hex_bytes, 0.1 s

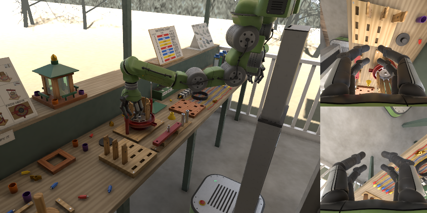R 769 583 1699, 0 100 0, -98 0 -18, 35, tips 18 -26 147, 18 26 147, -18 26 147, -18 -26 147. L -116 548 994, 1 100 1, -91 0 41, 18, tips 18 17 147, 18 -17 146, -18 -17 147, -18 17 146. Base. Camera 785, 2 44 90, 100 -5 0

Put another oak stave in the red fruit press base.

800800800800800800B7480080080080080080080080080080080080090B7A68707F57F885CDD4800800800800800800800800800800800800800800800
